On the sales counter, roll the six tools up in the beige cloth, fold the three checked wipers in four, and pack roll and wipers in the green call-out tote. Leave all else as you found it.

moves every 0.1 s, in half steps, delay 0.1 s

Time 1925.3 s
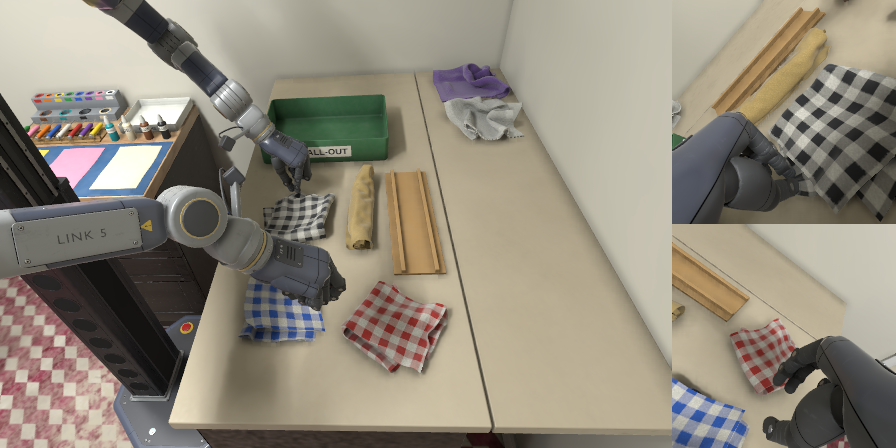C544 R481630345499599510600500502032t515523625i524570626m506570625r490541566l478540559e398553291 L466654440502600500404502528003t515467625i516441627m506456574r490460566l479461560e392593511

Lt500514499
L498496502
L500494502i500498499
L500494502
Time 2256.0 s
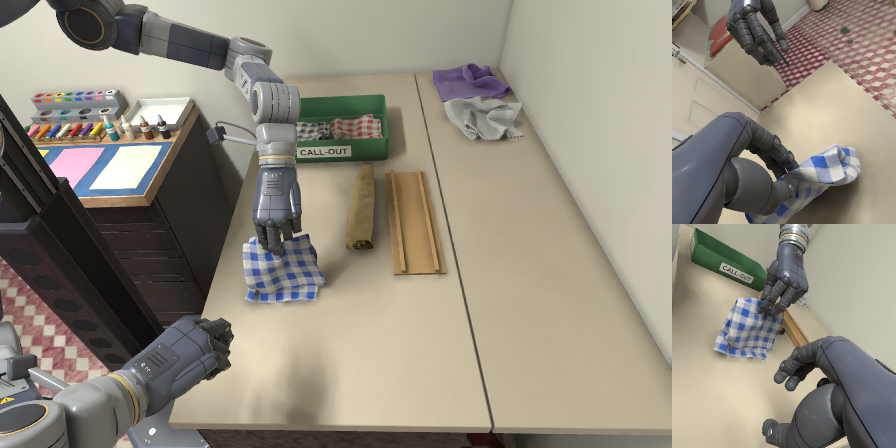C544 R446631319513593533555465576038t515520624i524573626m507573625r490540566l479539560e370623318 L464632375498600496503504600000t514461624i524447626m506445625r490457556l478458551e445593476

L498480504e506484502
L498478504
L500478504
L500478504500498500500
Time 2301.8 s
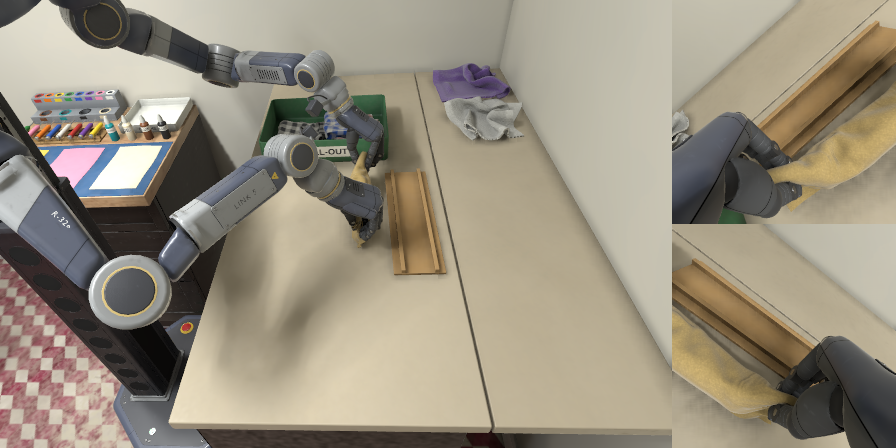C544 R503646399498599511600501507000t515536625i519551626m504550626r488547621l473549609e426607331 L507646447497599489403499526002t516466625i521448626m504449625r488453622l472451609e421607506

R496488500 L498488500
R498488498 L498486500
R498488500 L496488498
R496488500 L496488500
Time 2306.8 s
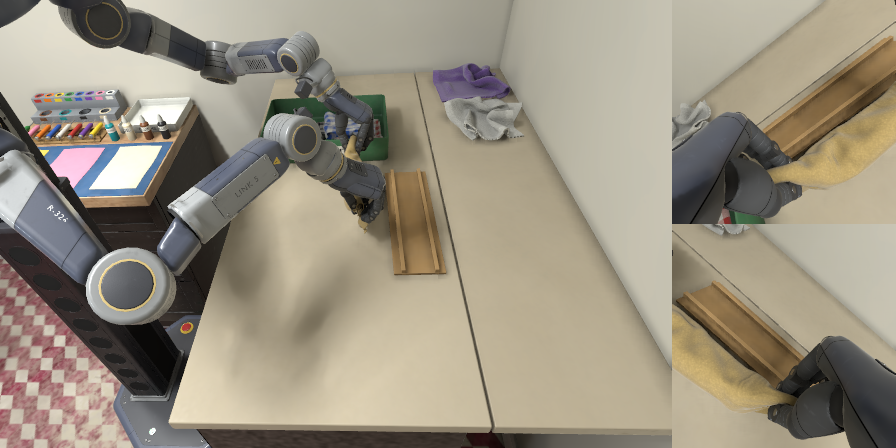C544 R503636400497599512598501521000t515536625i519551626m504550626r488547621l473549609e429602329 L501636449498599488401500513003t516466625i521448626m504449626r488453622l472451609e418606509

R500490504500490498500 L482490501500490502500
R500492506500490498500 L482492503500488500500
R500494506500488500500 L480494503500488500500
R500494506500486500500 L480494505500488500500
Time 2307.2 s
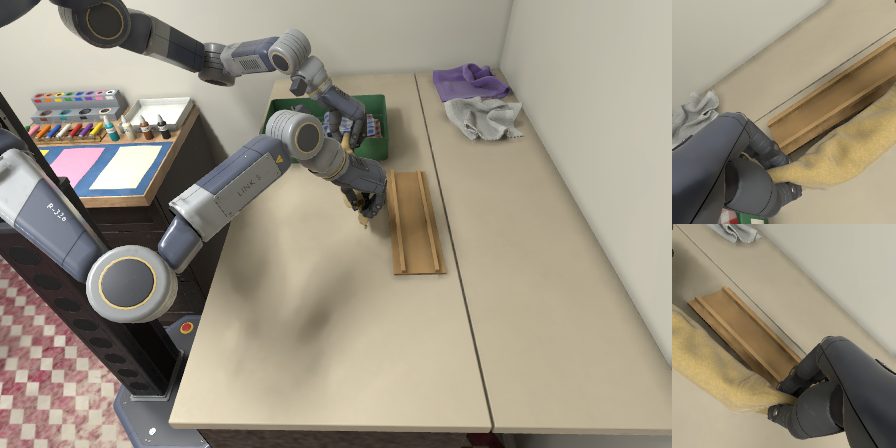C544 R504635401496599512596500528000t515536625i519551626m504550626r488547621l473549609e429601329 L498634449499599488400499505003t516466625i521448626m504449626r488453622l472451609e417607509

R500494508500488500500 L478496505500488500500
R500494508500488500500 L478496503500488500500
R500496508502486500500 L478494503500488500500
R502496508502486500500 L478494503500488500500
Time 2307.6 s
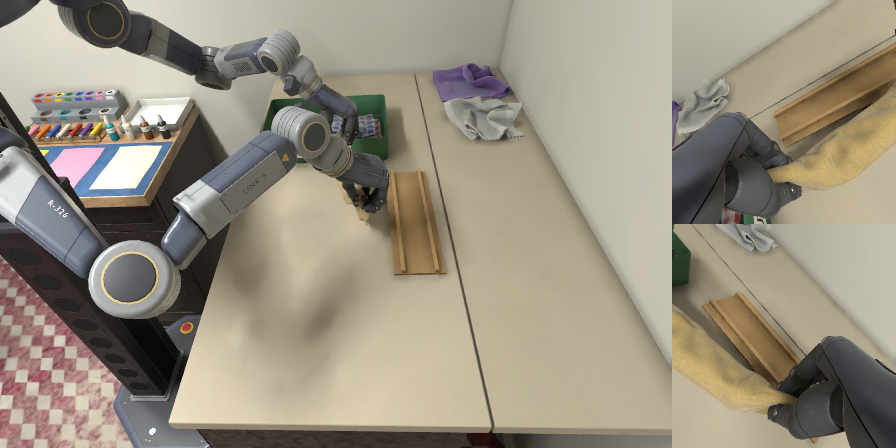C544 R504634404495599511592500539000t515536625i519551626m504550626r488547621l473549609e431600330 L493633451500599487400500495003t515466625i521448626m504449626r488453622l472451609e414610509

R500494508500488500500 L478496503500486500500
R500494508500488500500 L480496503502486500500i498518493
R500494508500486500500e510488502 L480496503502488502500e498500500
R500494510500486498500e510486504 L478496501500488502500e498500500
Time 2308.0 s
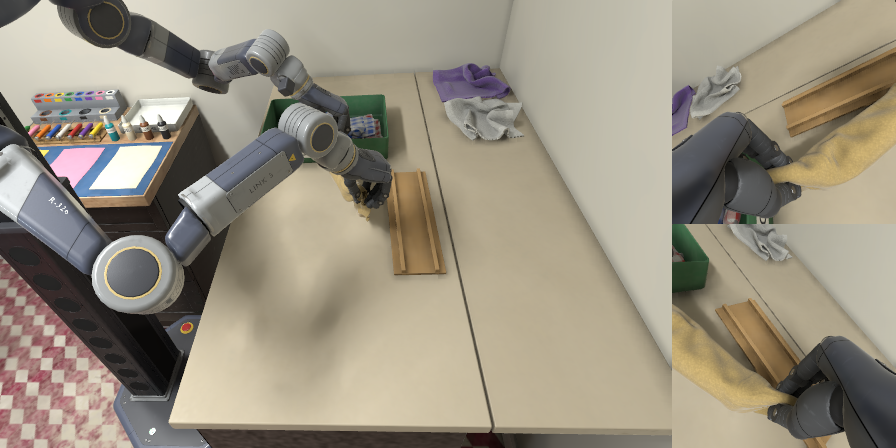C544 R505633406493599511588501548000t515536625i519551626m504550626r488547621l473549609e432598331 L489633451501599488401499485003t515466625i523449626m504448626r488453622l472451609e413611508

R500496510500488498500 L478494501500486500500t503468487m500509496e496504498
R500496510500488500500 L478494501500488500500e498506496
R500494510500486500500 L480496501500488500500e498506496
R500494510500486500500 L480496501500486500500
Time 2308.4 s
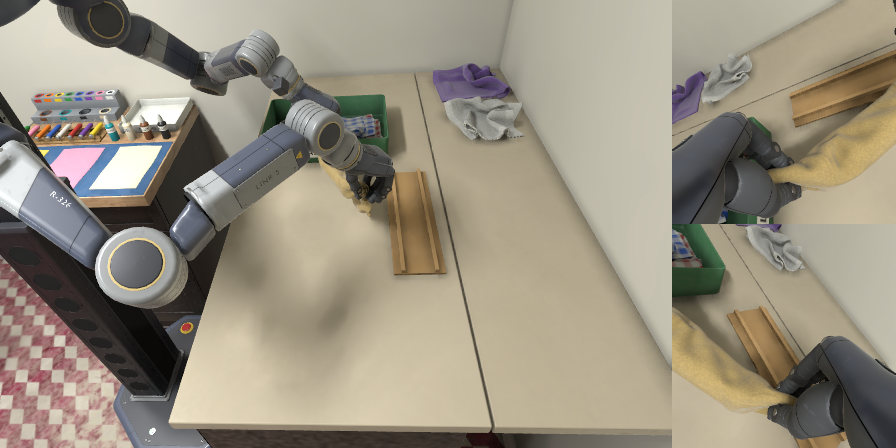C544 R505632408493599510583500556000t515536625i519551626m504550626r488547621l473549609e434597332 L485632452502599487403499476003t515466625i523450626m503448626r488453622l472451609e411612508

R500494510500488500500 L478496501500488500500
R498496510500488500500 L480496501500488500500
R498496510500488500500 L480494501500486500500
R498496510500488500500 L480494499500488500500
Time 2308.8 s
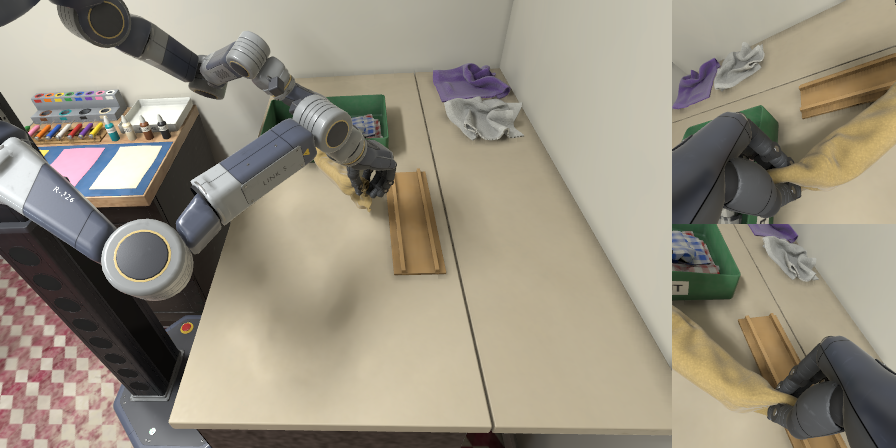C544 R505632410492599509577501564000t515536625i519551626m504550626r488547621l473549609e435595334 L481631452504599488406499466002t515466625i523450626m503448626r488453622l472451609e410614507

R498494510500488500500 L484496499502490500500
R500496506500492500500 L486498499502492502500
R498496506502494500500 L488498500500494502500
R498498504500494500500 L492496500500496500500
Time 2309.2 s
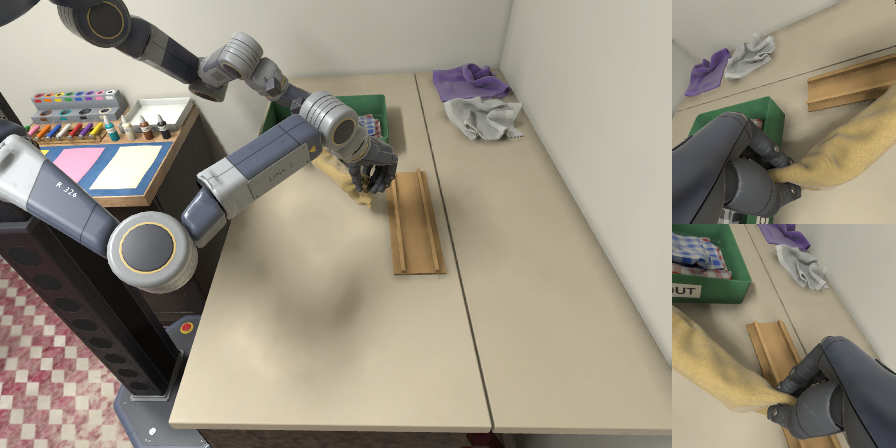C544 R505631412491599508572501569000t515536625i519551626m504550626r488547621l473549609e437594336 L478631452504599488409499459002t515466625i523450626m503448626r488453622l472451609e411615505

R498498502 L494496500500496500500
L494498498
hold
hold
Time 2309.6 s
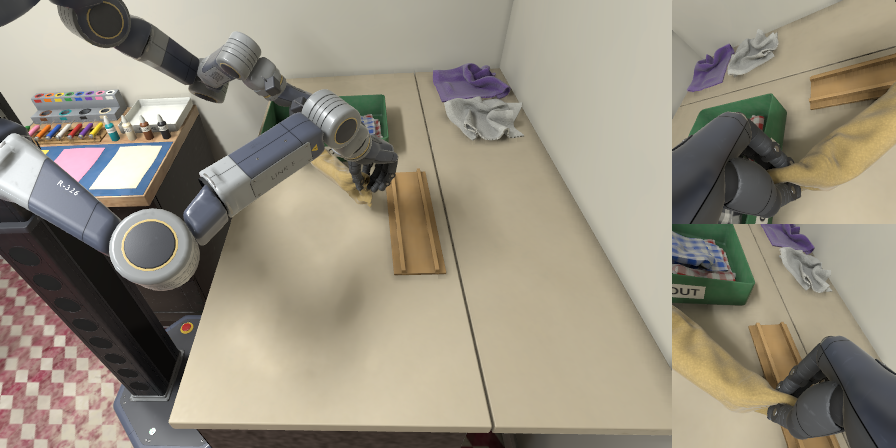C544 R505631413491599508570501571000t515536625i519551626m504550626r488547621l473549609e437594337 L477631452504599488410499457002t515466625i523450626m503448626r488453622l472451609e411615505

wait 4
R496498500
L498498500500500498500
hold
hold
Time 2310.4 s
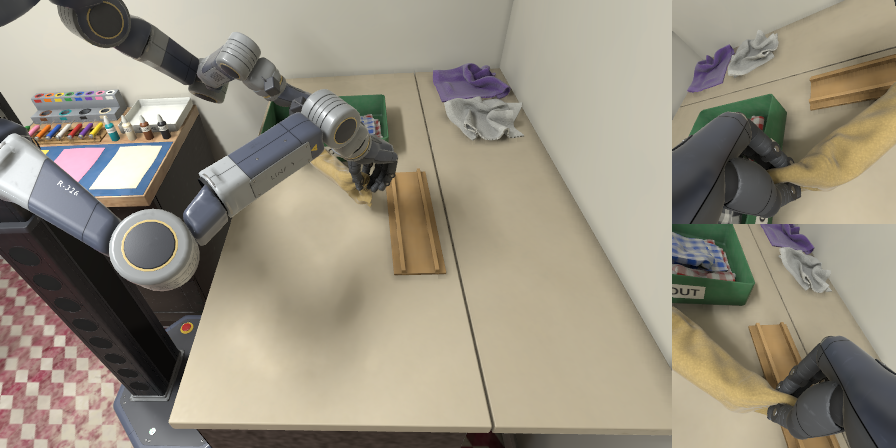C544 R505631413491599508571501571000t515536625i519551626m504550626r488547621l473549609e437594337 L477631452505599488410499457002t515466625i523450626m503448626r488453622l472451609e410616505

hold
hold
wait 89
R500498500 L500500502 B499499500
R506498504 L506500504 B497498500
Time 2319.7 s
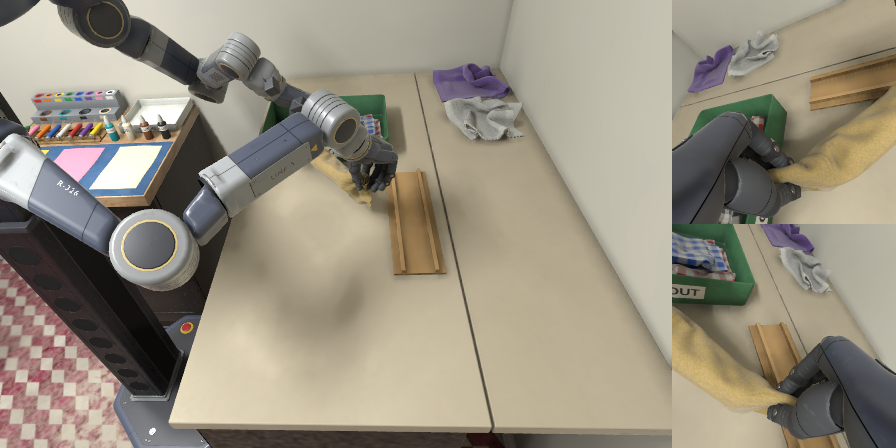C544 R505631413491599508571501571000t515536625i519551626m504550626r488547621l473549609e437594337 L477631452505599488410499457002t515466625i523450626m503448626r488453622l472451609e410616505

R510498508 L510498506 B494496500
R514498509 L512496508 B492494500
R514496511 L514496511e508488508 B490493500
R514496509 L516498511 B490493500
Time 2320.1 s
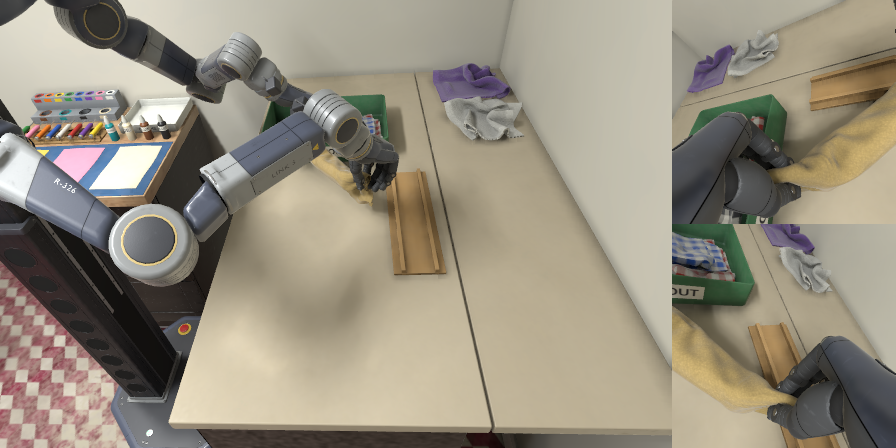C544 R506631413491599508570501571000t515536625i519551626m504550626r488547621l473549609e436593338 L478631453505599488410499457002t515466625i523450626m503448626r488453622l472451609e408615503

R514498509 L514500511 B492494500
R512500506 L512500508 B494496500
R506500506 B496498500
R502500502
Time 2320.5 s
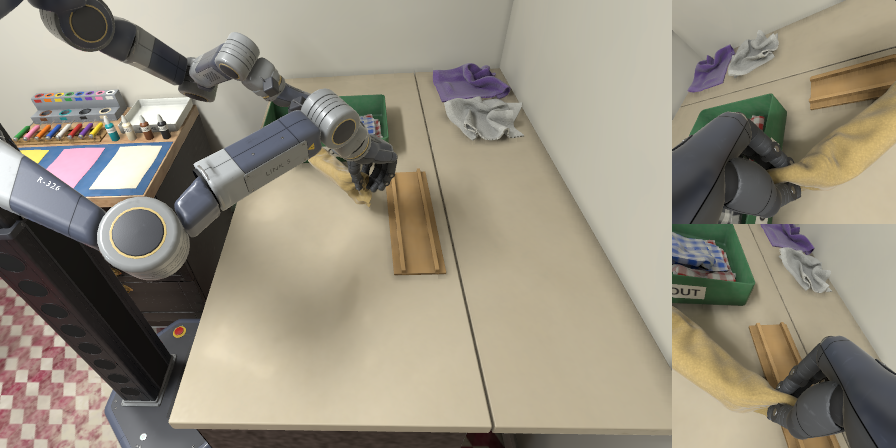C544 R505631413491599508570501571000t515536625i519551626m504550626r488547621l473549609e434591339 L477631452505599488410499457002t515466625i523450626m503448626r488453622l472451609e405613502

R498498498 L498498498 B501500501
R498498494 L500498494500502500500 B501500502
R496498490 L500498492 B500500503
R497498486500502500500 L498498490500502500500 B500500505
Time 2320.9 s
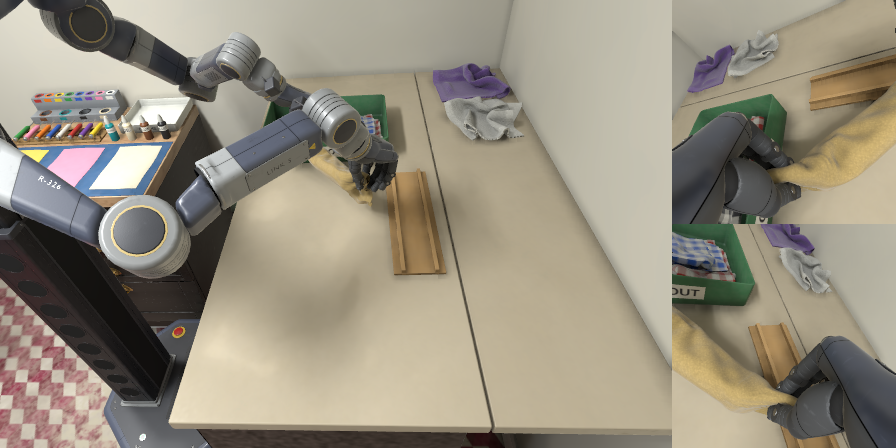C544 R506631413491599508570501571000t515536625i519551626m504550626r488547621l473549609e434591339 L478631452505599488410499457002t515466625i523450626m503448626r488453622l472451609e405613502

R495498486 L498498488 B500500506
R497498484500504500500 L500498488500502500500 B500500507
R499498482 L503498486500504500500 B500500508
R499498480500502500500 L505498484500504500500 B500500509
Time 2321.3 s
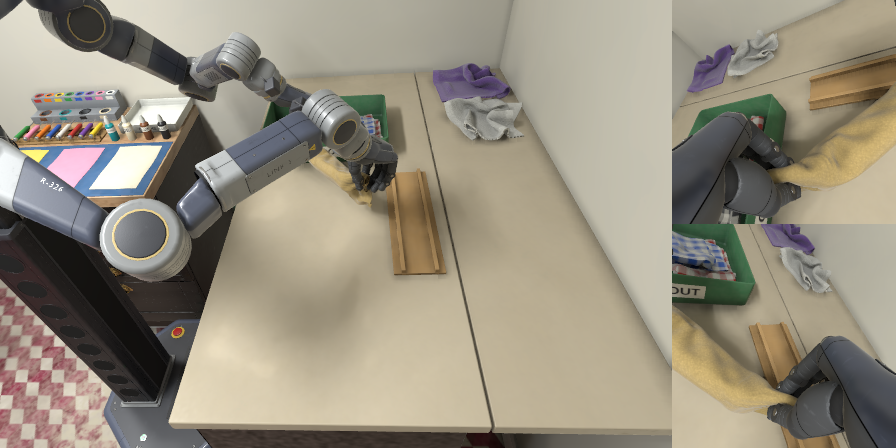C544 R505631413491599508571501571000t515536625i519551626m504550626r488547621l473549609e435591339 L477631452505599488410499457002t515466625i523450626m503448626r488453622l472451609e405613502

R497498478500504500500 L505500480500504500500 B500500510
R497498476500504500500e495500482 L503498480500504500500 B500500511
R497500472500504500500e495498480 L503498478500504498500 B500500511
R497498470500506500500 L505498476500506498500 B500500512
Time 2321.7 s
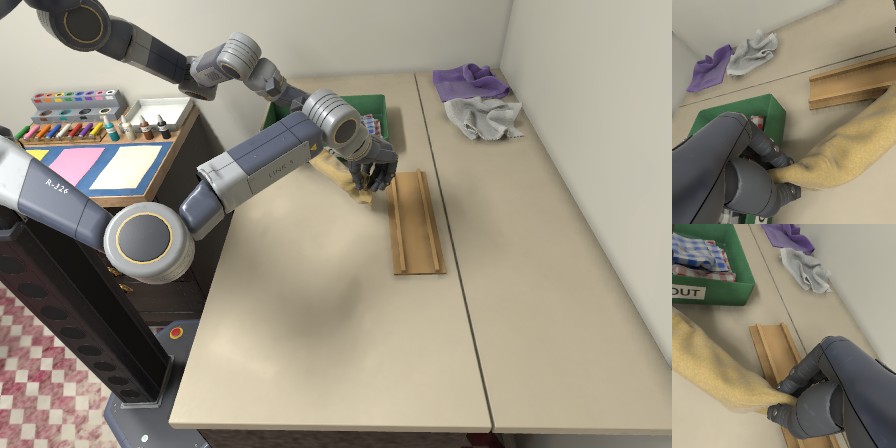C544 R506631413491599508570501571000t515536625i519551626m504550626r488547621l473549609e436592337 L477631452504599488410499457002t515466625i523450626m503448626r488453622l472451609e405612502

R497498470500506500500 L505498474500506500500 B500500514
R497500468500506500500 L507498474500506500500 B500500515
R497498464500506500500 L507498472500506500500e522490493 B500500516
R497498462500506500500 L507498468500506500500e524488491 B500500517
